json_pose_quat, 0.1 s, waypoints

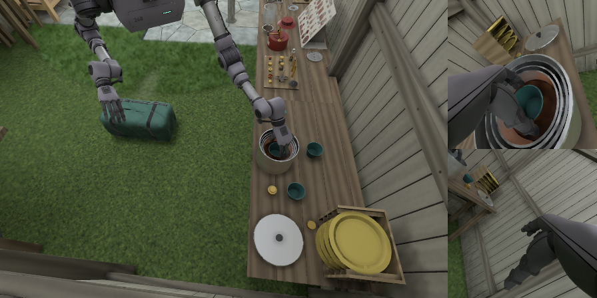R 285 -303 1094, 52 -19 -83, 84 26 47, 96, tips 15 -12 123, 26 105 124, 5 106 125, -16 106 122, -40 102 103. L 658 349 925, 3 1 -100, -100 -1 -3, 90, tips 15 6 124, 25 -99 126, 5 -100 125, -11 -40 66, -27 -38 59. Base. Camera 1066 -109 1867, -47 19 -86, 41 91 -2
{"right": {"position": [0.285, -0.303, 1.094], "rotation": [0.275, 0.600, 0.746, 0.093], "gripper": 0.096, "thumb": [0.015, -0.012, 0.123], "index": [0.026, 0.105, 0.124], "middle": [0.005, 0.106, 0.125], "ring": [-0.016, 0.106, 0.122], "little": [-0.040, 0.102, 0.103]}, "left": {"position": [0.658, 0.349, 0.925], "rotation": [0.013, -0.710, 0.704, -0.007], "gripper": 0.090, "thumb": [0.015, 0.006, 0.124], "index": [0.025, -0.099, 0.126], "middle": [0.005, -0.100, 0.125], "ring": [-0.011, -0.040, 0.066], "little": [-0.027, -0.038, 0.059]}, "base": [0.000, 0.000, 0.000]}

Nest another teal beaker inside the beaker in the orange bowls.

{"right": {"rotation": [0.275, 0.604, 0.743, 0.088]}, "left": {"position": [0.657, 0.350, 0.967], "rotation": [0.012, -0.710, 0.704, -0.006], "gripper": 0.091}}
